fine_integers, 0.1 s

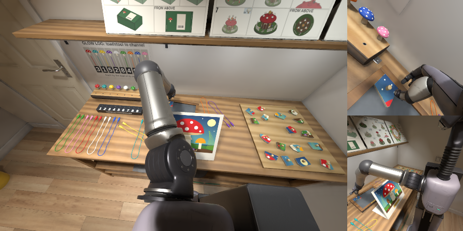R 134 -710 68, 0 -2 -100, -12 -99 2, 10, tips 13 23 105, 13 55 105, 6 36 62, -9 34 55. Base. Head -85 52. Camera 57 -78 681, 5 -61 -79, -100 -9 0
13410,-70958,6770,31146,-1906,96,953,1310,2345,10454,1251,5498,10536,553,3617,6209,-852,3364,5518,0,0,0,-14838,9092

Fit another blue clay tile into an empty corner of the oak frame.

8988,-70995,7522,31277,1460,113,921,1265,2304,10485,1233,5464,10533,546,3645,6171,-853,3367,5493,-15,2,0,-14833,9090
